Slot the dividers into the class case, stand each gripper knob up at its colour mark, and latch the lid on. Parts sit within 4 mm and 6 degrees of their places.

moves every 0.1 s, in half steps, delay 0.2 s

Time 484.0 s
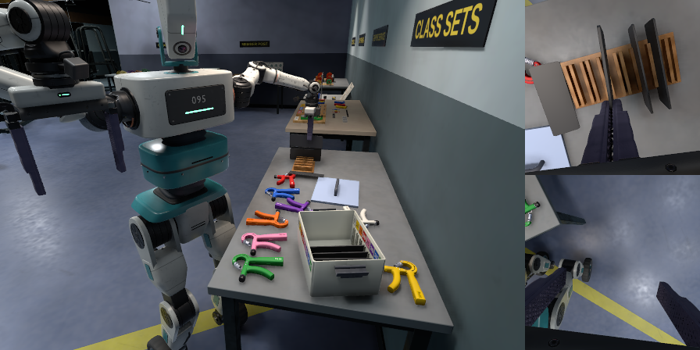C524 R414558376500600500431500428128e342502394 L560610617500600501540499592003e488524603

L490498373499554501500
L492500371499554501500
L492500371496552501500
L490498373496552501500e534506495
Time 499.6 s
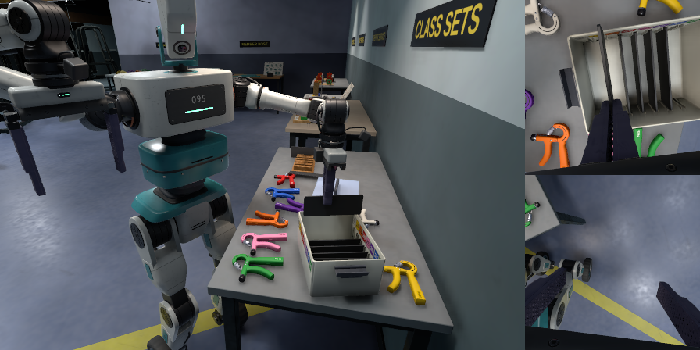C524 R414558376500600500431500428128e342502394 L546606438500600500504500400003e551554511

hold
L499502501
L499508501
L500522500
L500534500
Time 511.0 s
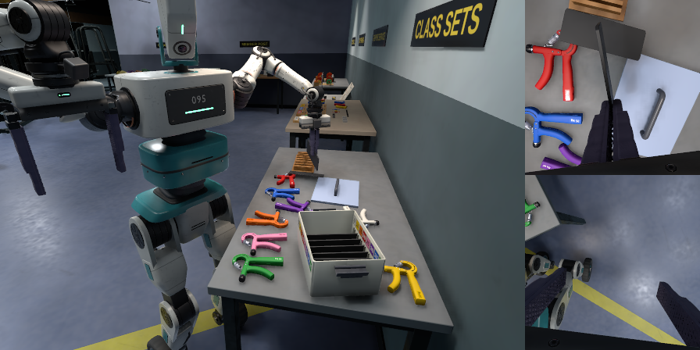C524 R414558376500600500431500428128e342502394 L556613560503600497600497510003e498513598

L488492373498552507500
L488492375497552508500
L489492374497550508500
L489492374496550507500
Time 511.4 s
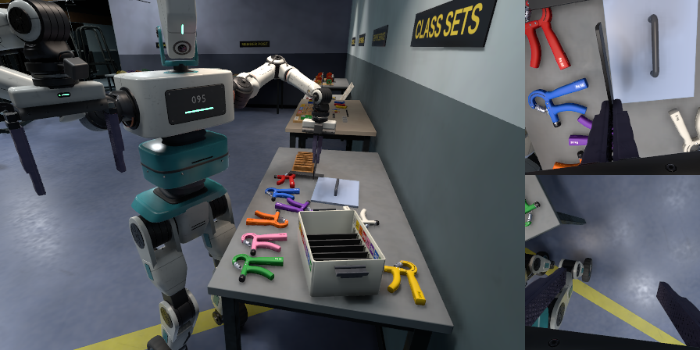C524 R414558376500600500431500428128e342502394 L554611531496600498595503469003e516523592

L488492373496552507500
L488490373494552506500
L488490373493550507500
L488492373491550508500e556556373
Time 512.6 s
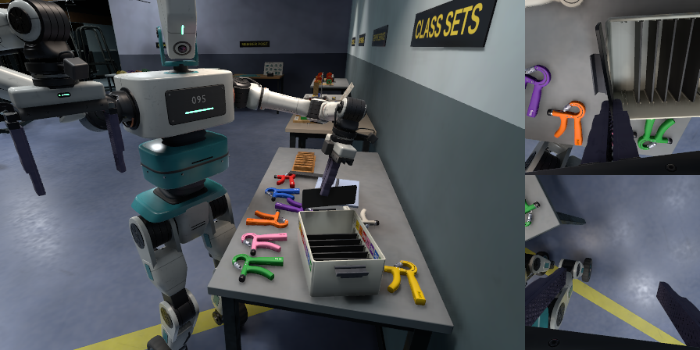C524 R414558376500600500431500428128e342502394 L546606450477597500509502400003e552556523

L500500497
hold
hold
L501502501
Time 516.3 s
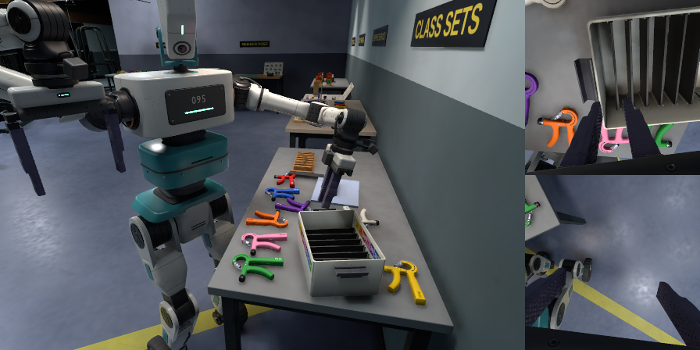C524 R414558376500600500431500428128e342502394 L546611451477597498515502401051e552558526

L515522619514434497500
L517524620513432496500
L517522620511430497500
L517522620513430499500
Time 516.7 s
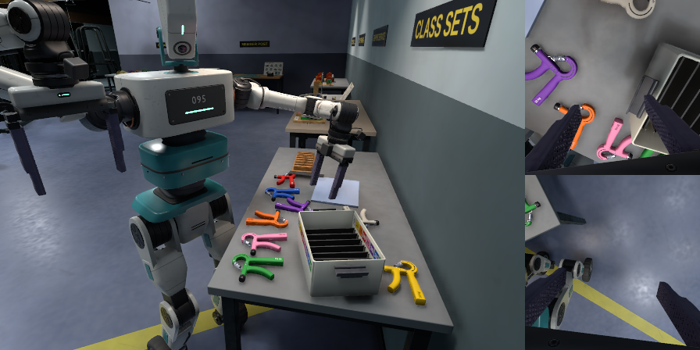C524 R414558376500600500431500428128e342503394 L549613473481598498554509416089e550556545

L517524623511432497500
L517524623511432497500
L517522623510430499500
L518522622509430497500
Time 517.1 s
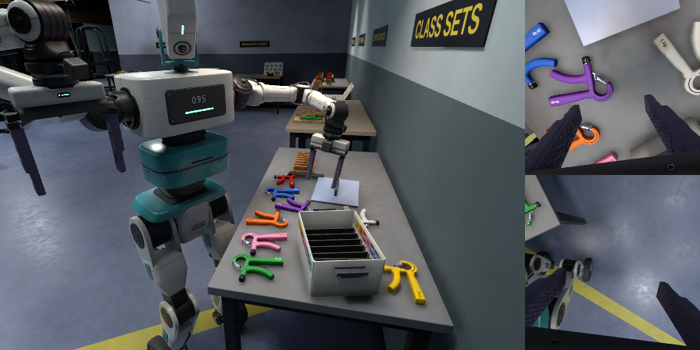C524 R414558376500600500431500428128e342503394 L553619504485599496592513463089e537543576

L517522620509432497500
L515522622507432499500e437440544
L517524623507430499500
L518524622506430497500
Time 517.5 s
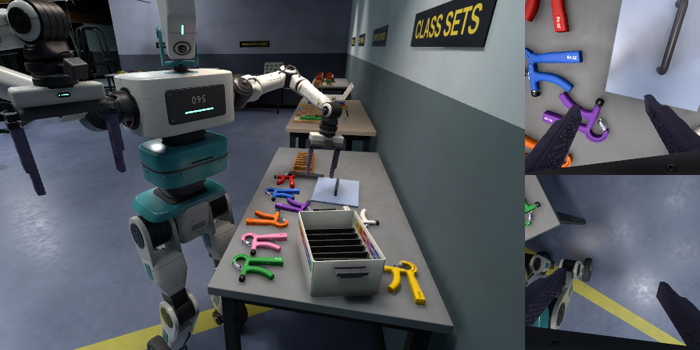C524 R414558376500600500431500428128e342502394 L557623528488599495599512510089e526531587

L515524622506432497500
L517522620506432497500
L518522622504432499500
L517522620503432500500
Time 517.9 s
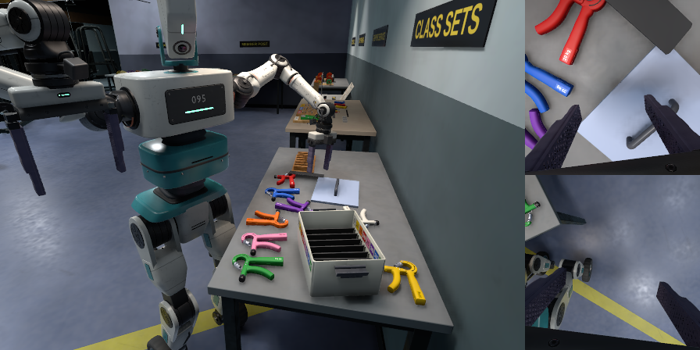C524 R414558376500600500431500428128e342502394 L560629555493600494579509560089e514520593

L514520609501438499500e483502508
L513516591503448497500e489510508
L508510560503466500500e496506504
L504506530501482499500
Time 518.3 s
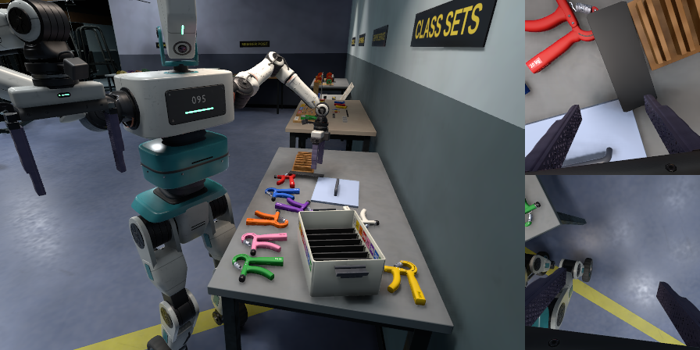C524 R414558376500600500431500428128e342503394 L564633580497600493540508591089e510518594

L503504511501494499500
hold
hold
hold
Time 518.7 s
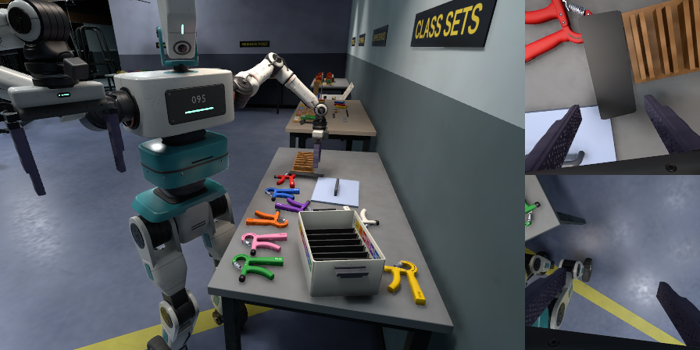C524 R414558376500600500431500428128e342502394 L565634587498600493528507596089e509519595

L500502497
L500508497
L500520497
L500534497
L499546499
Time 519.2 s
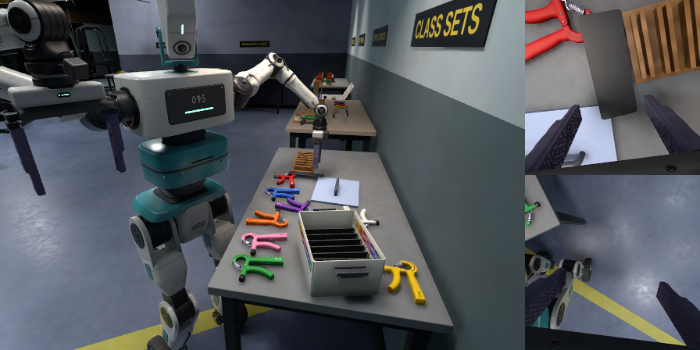C524 R414558376500600500431500428128e342502394 L565635586498600493529507596089e510519595

L499550499
L500546500
L500538500
L500524500
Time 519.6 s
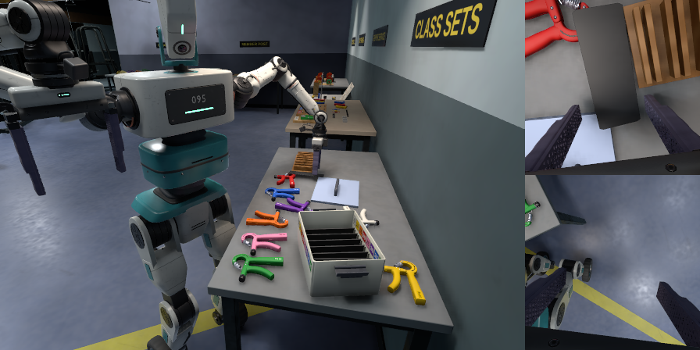C524 R414558376500600500431500428128e342502394 L565645586498600493529507596089e514524594

L500512500
hold
hold
hold
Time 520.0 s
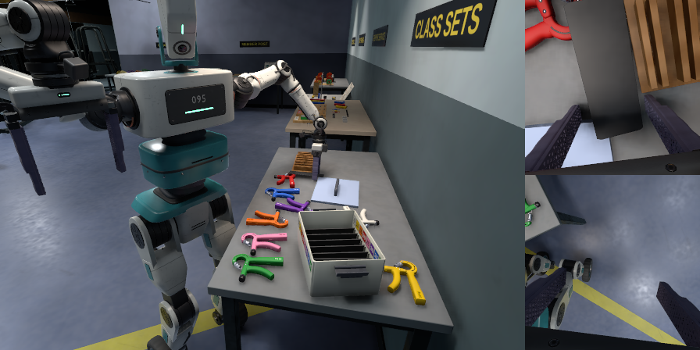C524 R414558376500600500431500428128e342502394 L565650586498600493529507596089e517526592

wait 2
L500502500499500501460
L500502500499500501460
L500504500500500500460
hold
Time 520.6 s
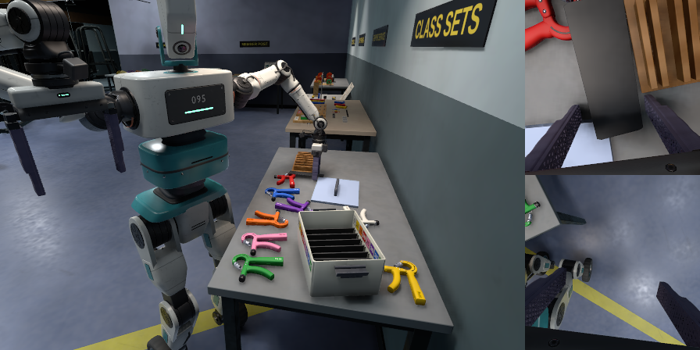C524 R414558376500600500431500428128e342502394 L565650586498600493529507596089e517527592

L500502500499500501460
L500502497499500501460
L499502499500500500490
L499502499500500500490
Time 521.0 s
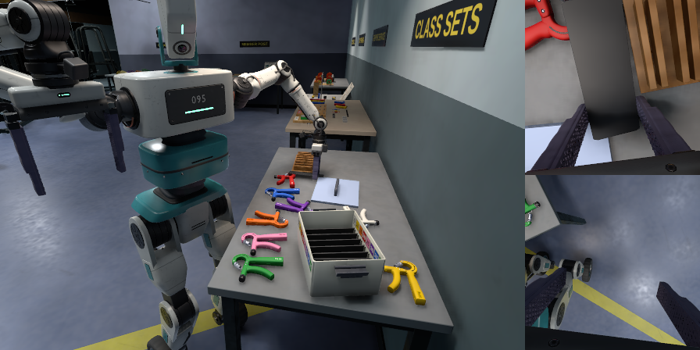C524 R414558376500600500431500428128e342502394 L565650586498600493528507596066e517527592

L500502500499500501490
hold
hold
hold
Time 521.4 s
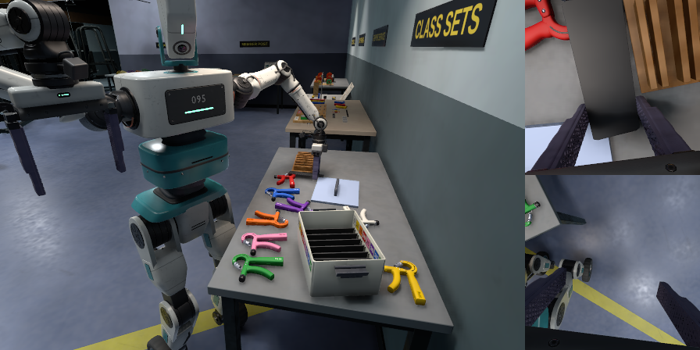C524 R414558376500600500431500428128e342502394 L565650586498600493528507596066e517527592

hold
L500492500
L500476500
L499446499
L496422496499498501500
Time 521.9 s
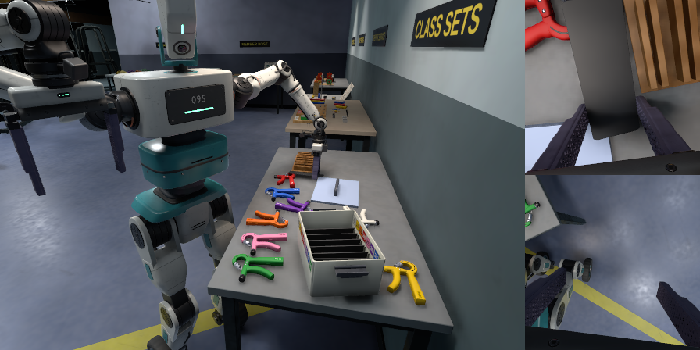C524 R414558376500600500431500428128e342502394 L565650586498600493529507596066e517526592

L486418477496490504500e459464512
L477430453493482510500
L461454423487470515500
L448474400483460522500
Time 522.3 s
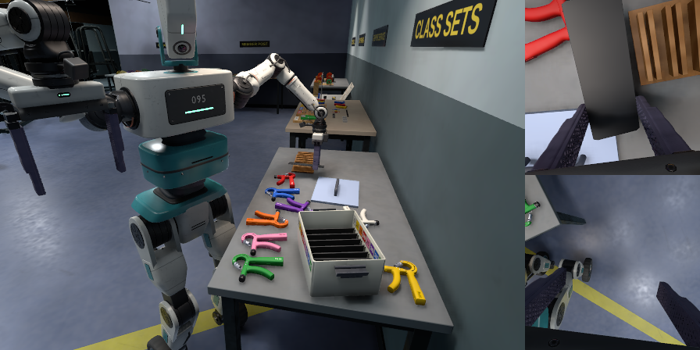C524 R414558376500600500431500428128e342502394 L563633582497600491523510597066e508517595

L442484389484458527500
L439484386484458529500e506500497
L438484385485456531500e509506497
L441484385485456531500
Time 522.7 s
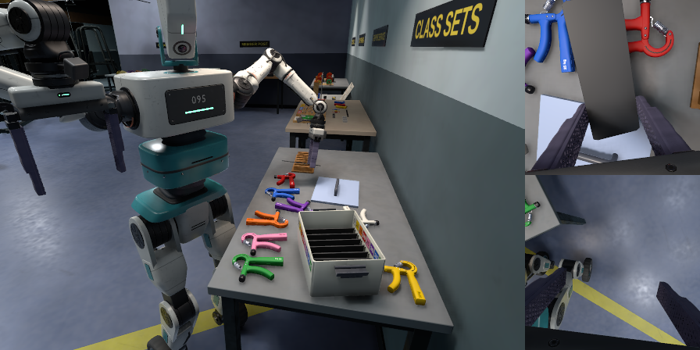C524 R414558376500600500431500428128e342502394 L551627560484596477492521597066e508514594

R503500500500506500500 L439484386488458534500
R508502503500516500460 L439482386490460535500
R523506506500536500460 L438482387491462537500
R535508510500558500460 L438482387492462538500
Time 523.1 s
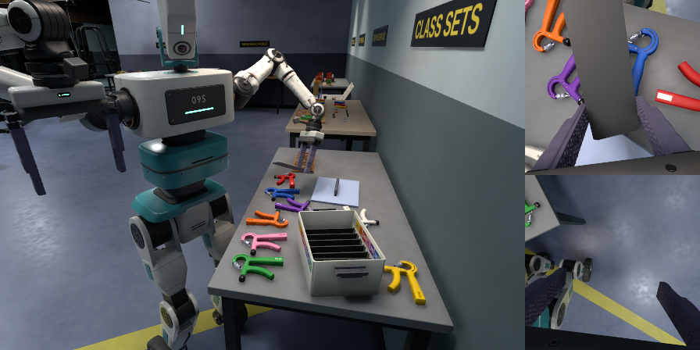C524 R414558376500600500430500429128e342502395 L539624538473589463459524588066e510515593

R546510513500574500460 L441482387494464540500e531532492
R551510515499584499460 L438482387494466542500
R554512515499590499460e552450511 L438480387495466544500
R555512516500590497467e548478487 L437480389498468544500
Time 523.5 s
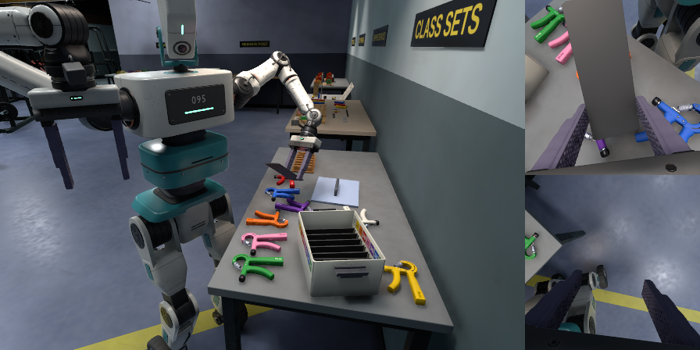C524 R422560378499600500404499471067e352488398 L524620509460575448428509568066e519521590

R555512514500590497500e541498471 L437480389499470545500
R554512515500590497500e543498472 L437480389501472547500
R554512515500590497500e546498475 L438480390502474548500
R554510515500590497500e546502472 L438480390501476550500
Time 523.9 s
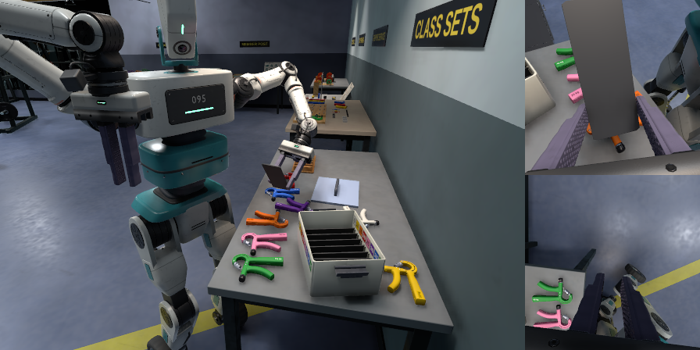C524 R434563382499600500408499539024e363484394 L509616484451559436415481549066e528533585

R554512515501590499500e546508470 L435480390501478550500
R552512516501592499500e549512470 L435480390504480550500
R554512515500592497500e549514470 L436480392505484551500
R554512515500590497500e549518470 L436480392505486551500
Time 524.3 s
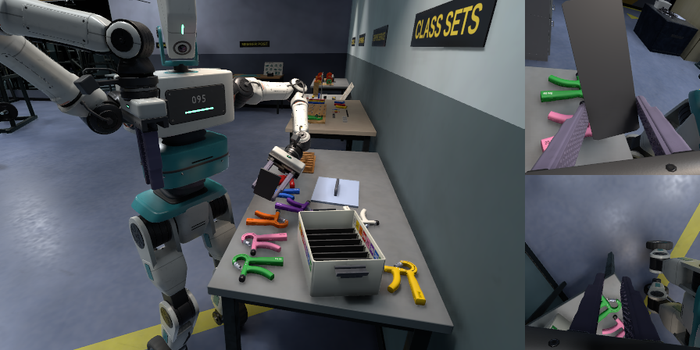C524 R445565385499600500446500584024e372484389 L497612463444543429419453535066e536547577

R554512515500590497500e551520472 L435480390505488551500
R551516515500588500500e553522474 L435480390505490551500
R548530515500580500500e550528471 L435480393506492552500
R539548512500568497500e544534471 L435480393506494552500
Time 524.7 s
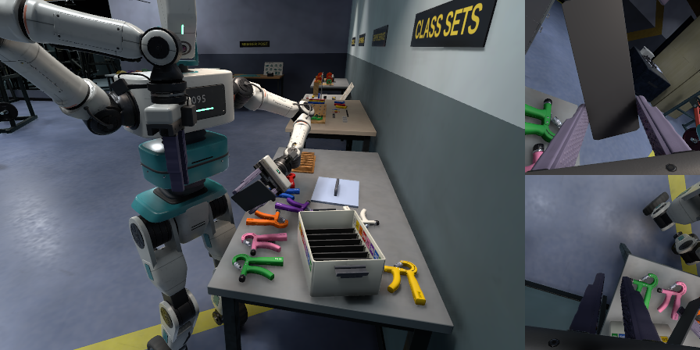C524 R458568388500600500521500598024e387489382 L480606436438519424445420524066e541573553

R525562509500546497500e531528478 L435480393508496551500
R513564504501524499500e524520488 L435482396508500551500
R504548501e513512493 L442482406506502547500
R500526500499502499500e504506496 L450486420505502540500
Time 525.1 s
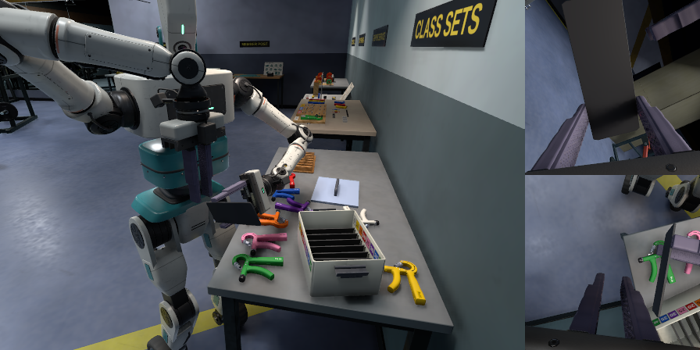C524 R466580391499600500560500580024e395495377 L465601412437498423482403517066e532592531

R500510500 L468492447504500527500
L485498473501500513500
L496500490
L499500496500500500500
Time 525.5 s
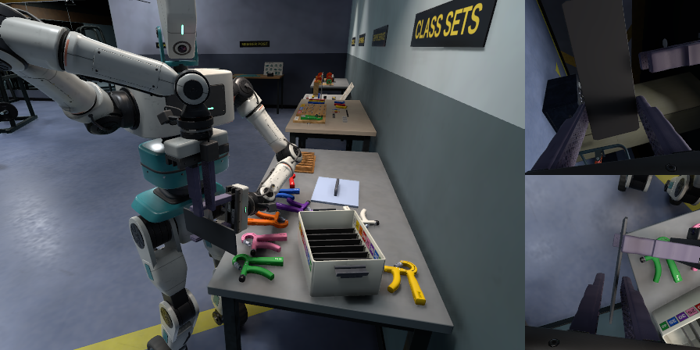C524 R466585391500600500562500578024e396495376 L456599398438484423507401514066e524600520

hold
hold
hold
B500500504
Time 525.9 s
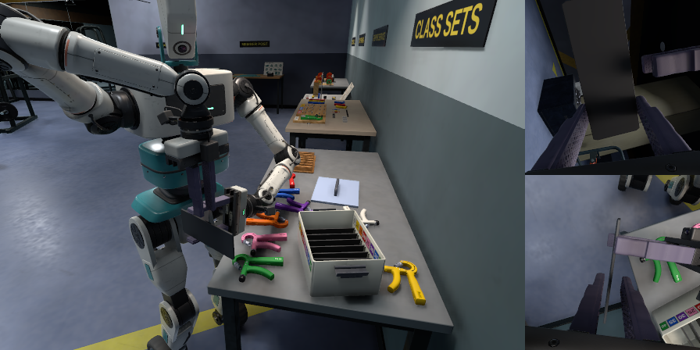C524 R466585391500600500562500578024e396495376 L455598397438483423509401514066e523600518

B500500512
R500500500 B500500520
L501500501 B500500528
L501500501 B500500535
R501500501 B500500543
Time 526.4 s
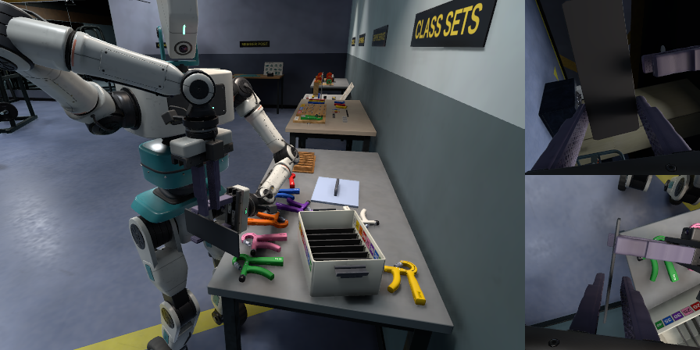C524 R470585392500600500560500580024e400495375 L459598398440484421509401514066e522600522

B500500550
B500500556
L501500501 B500500561
B499500566
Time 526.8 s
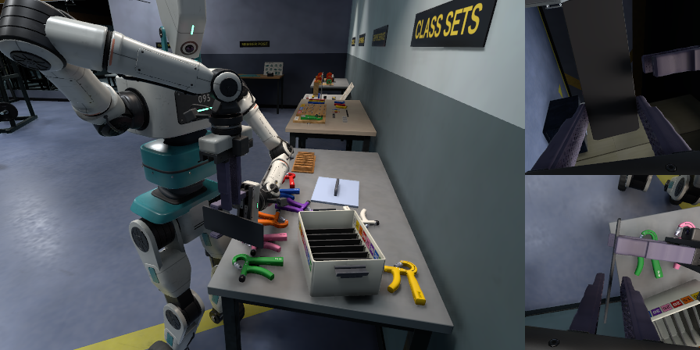C524 R482585399500600500549500587024e415495373 L471599403451484414507401515066e517600534

B499500571
B500500574
R501500501 B500500577
B500500579
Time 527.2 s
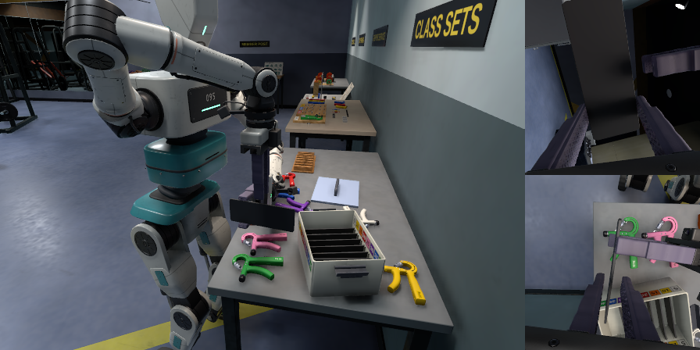C524 R500585413500600500530500595024e440495374 L488599415470484406503401516066e507600552

B500500580
L500498500500498500500 B500500580
B500500580
B499500578
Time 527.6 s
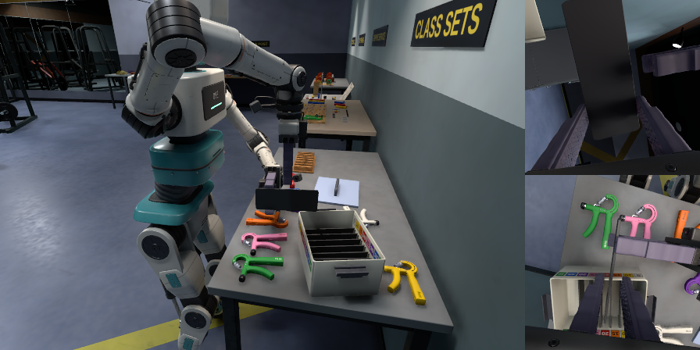C524 R519585436500600500503500600024e476495384 L507599435497484401499401516066e485600574

B499500576
B500500573
B500500569
B500500565
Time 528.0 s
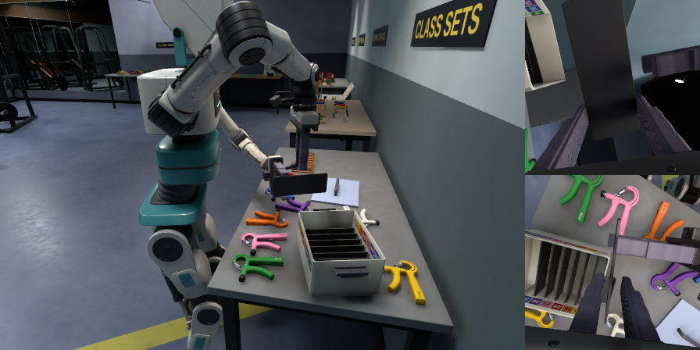C524 R530585460500600500479500598024e500495399 L518598456521484404495401516066e463600586

L499500499 B500500559
B500500553
R500500497 B500500547
B500500540
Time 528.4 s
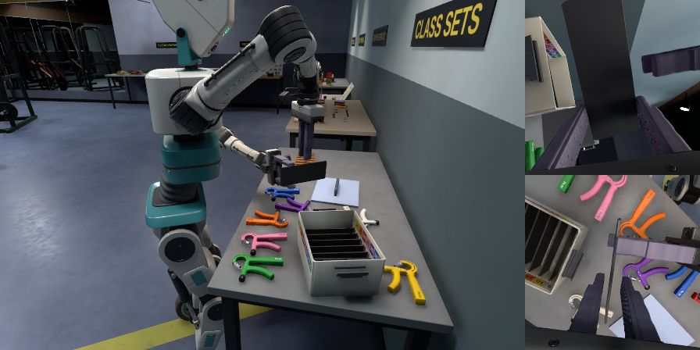C524 R534585481500600500460500592024e516495414 L524599475539484410492401514066e445601591

B500500533
B500500525
L500500497 B500500517
R500500497 L500500497500502500500 B500500509
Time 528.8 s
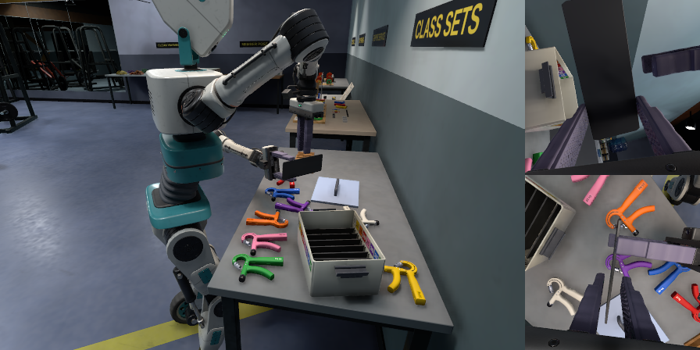C524 R535585494500600500449500586024e524495424 L525599487550484415490401513066e435601593

hold
hold
hold
hold
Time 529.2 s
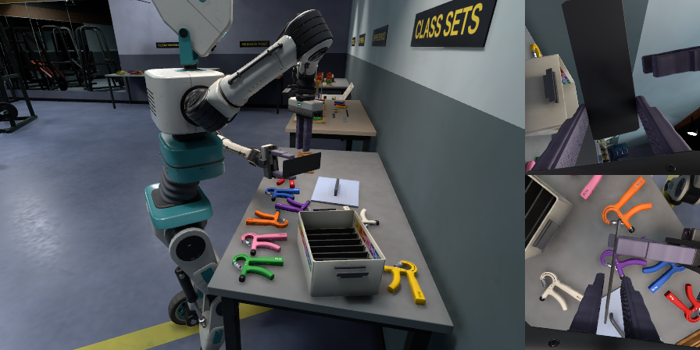C524 R535585496500600500447500585024e525495425 L525599489551484416490401513066e434600593

R500504500
R500510500500500503500
R500524500
R500536500
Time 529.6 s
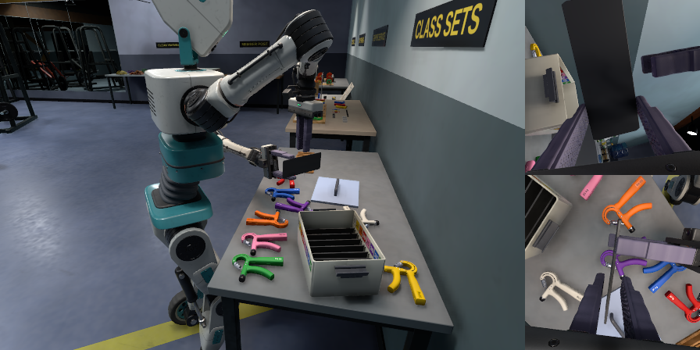C524 R535585496500600500447500585024e525495425 L525599489551484416490401513066e434600593

R499542499
R500540500
R500526500
R500514500
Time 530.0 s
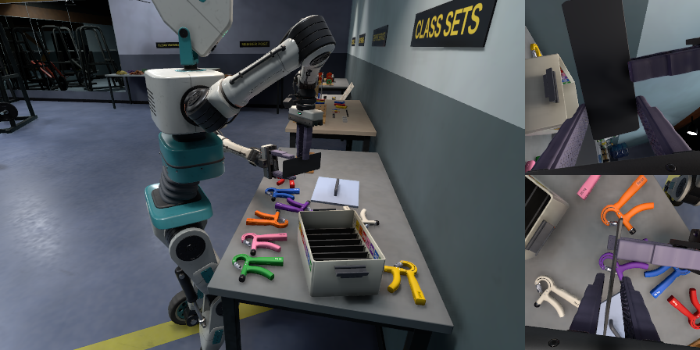C524 R535594496499600500447500585024e527498428 L525599489551484416490401513066e434600593

hold
hold
R500498500500498500476
hold
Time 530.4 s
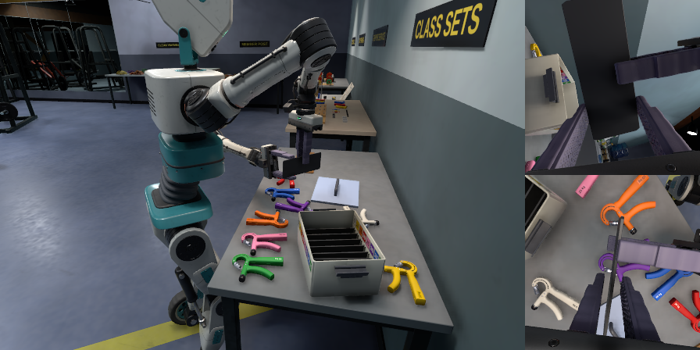C524 R535596496499600500447500585024e528499428 L525599489551484416490401513066e434600593

R500500500
hold
hold
hold
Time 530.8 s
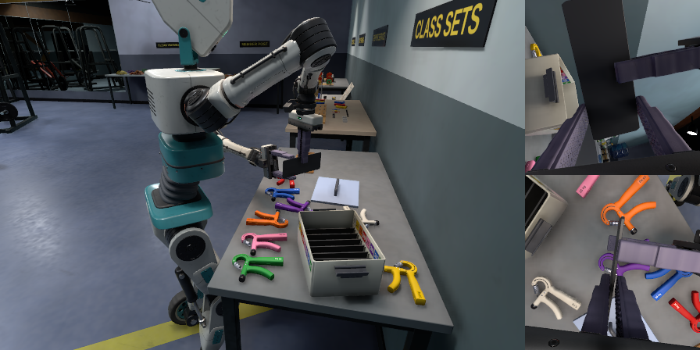C524 R535596496499600500447500585003e528499428 L525599489551484416490401513066e434600593

hold
hold
L500500500500500500521
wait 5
L499500501
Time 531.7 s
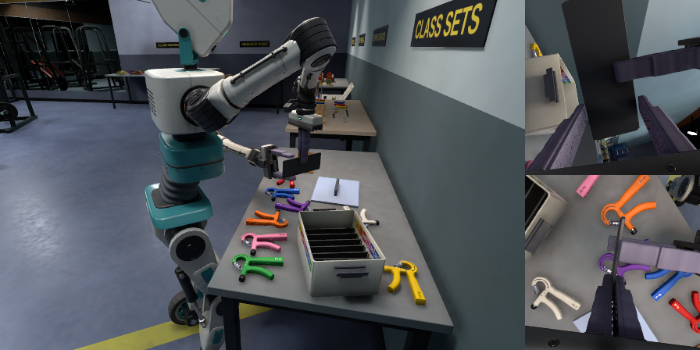C524 R535596496499600500447500585003e528499428 L525599489551484416491401513083e434600593

L494502508
L486504522
L474508542
R500500494500502500500 L467512558501500499500
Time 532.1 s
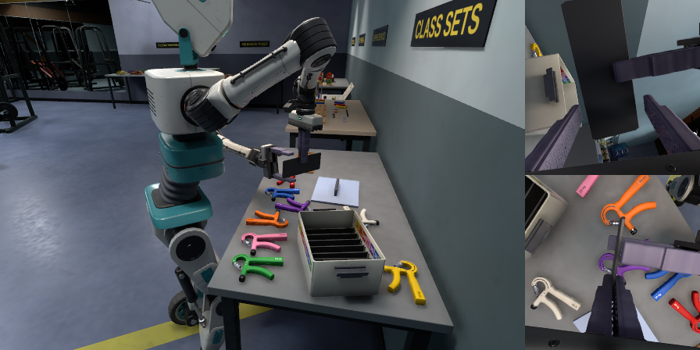C524 R535596496499600500447500585003e528499428 L524599490551484416490401513087e432600595

R502502487 L464510560506500494500
R506504463500506500500e495510463 L465510562517498483460
R514506431500512500500e487518432 L465508562536494468460
R520508403500516500500e474524405 L464504563554494453460
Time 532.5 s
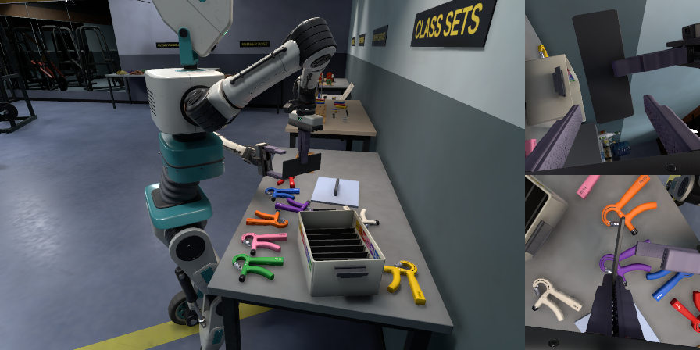C524 R535596495499600500447499585003e527499427 L518601501551485415489401511087e424597601

R521510384499518499500e463536391 L464502569567498440500
R523512377499520499500e452550385 L461504574572502436470
R523512374497520500500e445568386 L459504576573508435500
R523510372497520500500e438586396 L459504576573514435500
